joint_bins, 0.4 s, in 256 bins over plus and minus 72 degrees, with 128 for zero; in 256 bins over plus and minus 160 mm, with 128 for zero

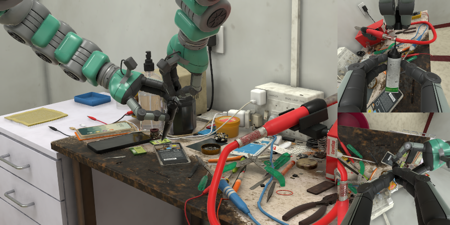R joints -21 13 17 17 9 18 -102, 742 -27 213, 24 54 -81, -13 84 52, 0, tips 0 -6 145, 12 5 145, -12 10 147. L joints -4 16 12 22 64 18 -64, 763 27 154, 36 -82 -46, -90 -17 -40, 25, tips 0 21 145, 12 -20 146, -12 -21 146. Camera -94 -848 505, 67 69 -28, 70 -71 -4

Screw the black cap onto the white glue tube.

127 128 129 128 128 128 126 0 128 128 128 128 129 129 128 128 128 128 128 128 128 128 128 128 21 128 128 128 128 128 128 128 128 128
